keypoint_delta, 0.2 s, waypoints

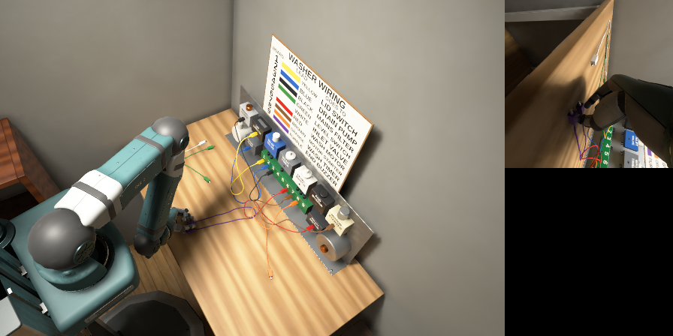R -146 1116 573, 71 67 22, -30 0 96, 8, tips 14 31 124, 15 64 126, 6 44 74. Base. Camera 1134, 6 80 59, 100 -7 0

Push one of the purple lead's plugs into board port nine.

R496501498500500496497500504t501499500i499500500m500500500 B500500500
